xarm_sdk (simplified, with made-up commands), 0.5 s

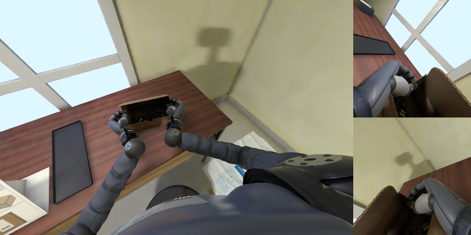R 545 -107 950, 93 30 -21, 30 -95 -4, 0, tips 15 38 124, 22 52 125, 4 53 126, -12 52 122, -27 49 109. L 539 126 948, 94 -27 -21, -26 -96 4, 0, tips 15 -39 124, 21 -52 125, 4 -53 125, -12 -52 121, -27 -50 109. Base. Head -16 54. Camera 119 -20 1407, 56 -16 -81, -28 -96 0
right.set_servo_cartesian([544.5, -106.7, 950.0, -169.8, -77.5, 7.6])
right.set_gripper_position(0)
right.move_thumb(15.0, 38.0, 124.1)
right.move_index(21.7, 51.8, 124.5)
right.move_middle(3.8, 52.9, 126.2)
right.move_ring(-12.5, 52.5, 121.7)
right.move_little(-26.8, 49.2, 108.9)
left.set_servo_cartesian([539.3, 125.8, 948.4, 170.3, -77.4, -5.8])
left.set_gripper_position(0)
left.move_thumb(14.9, -38.7, 124.1)
left.move_index(20.7, -51.5, 124.6)
left.move_middle(3.6, -52.6, 125.4)
left.move_ring(-11.8, -52.3, 121.4)
left.move_little(-27.1, -50.2, 109.0)
base.move(0.0, 0.0, 0.0)
head.move(-16.1, 54.1)

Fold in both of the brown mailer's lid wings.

right.set_servo_cartesian([545.0, -105.8, 945.4, -170.5, -76.9, 8.6])
right.set_gripper_position(170)
right.move_thumb(15.0, 27.9, 124.2)
right.move_index(21.9, 65.3, 124.7)
right.move_middle(3.7, 66.9, 125.3)
right.move_ring(-12.6, 63.2, 121.7)
right.move_little(-26.2, 65.4, 108.9)
left.set_servo_cartesian([539.9, 124.1, 944.1, 170.7, -76.9, -6.5])
left.set_gripper_position(1)
left.move_thumb(17.8, -60.3, 114.5)
left.move_index(19.9, -41.5, 120.4)
left.move_middle(4.3, -46.5, 122.3)
left.move_ring(-12.8, -51.3, 121.4)
left.move_little(-27.1, -51.1, 109.1)
